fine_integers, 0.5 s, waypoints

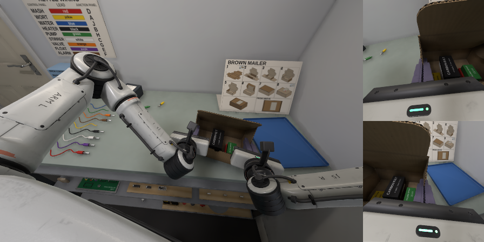R 516 -122 104, 90 -2 -43, -4 -100 -3, 2. L 517 92 105, 90 3 -43, 5 -100 4, 2. Base. Head 20 45. Camera 146 28 520, 67 24 -71, 34 -94 0
51649,-12228,10396,-26542,800,-16684,217,51669,9159,10461,26515,988,16649,218,0,0,0,3468,7839

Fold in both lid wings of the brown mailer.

51392,-12275,10360,-26681,751,-16479,2217,51677,9147,10339,26553,964,16581,0,16,12,4,3442,7843
